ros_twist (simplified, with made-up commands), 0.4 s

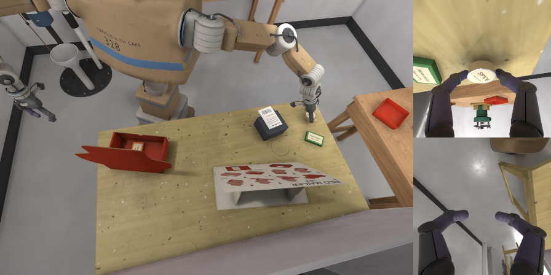R 389 -322 133, 17 0 -98, -1 100 0, 45, tips 0 -31 130, 0 30 130. L -132 836 29, -11 47 -87, -97 -24 0, 47, tips 0 32 146, 0 -32 146. Base. Camera 560 433 889, -40 -9 -91, -32 95 5

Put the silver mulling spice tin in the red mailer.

right_twist: {linear: {x: 0.000, y: 0.000, z: 0.000}, angular: {x: 0.00, y: 0.00, z: 0.00}}
right_gripper: {position: 0.046}
right_thumb: {thumb_x: 0.000, thumb_y: 0.000, thumb_z: 0.000}
right_index: {index_x: 0.000, index_y: 0.000, index_z: 0.000}
left_twist: {linear: {x: 0.067, y: -0.060, z: 0.140}, angular: {x: -0.16, y: 0.01, z: -0.32}}
left_gripper: {position: 0.032}
left_thumb: {thumb_x: 0.000, thumb_y: 0.000, thumb_z: 0.000}
left_index: {index_x: 0.000, index_y: 0.000, index_z: 0.000}
cmd_vel: {linear: {x: 0.000, y: 0.000}, angular: {z: 0.000}}
